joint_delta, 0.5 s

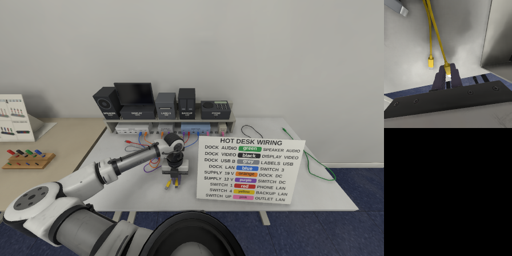R joints -79 87 100 133 -92 -93 126, 523 72 47, -24 1 -97, -3 -100 0, 13. Torso joints 648. Base. Head 0 43. Camera 253 0 645, 73 0 -68, 0 -100 0

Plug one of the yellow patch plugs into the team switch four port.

R533527403433387528149487 T498 B500500500
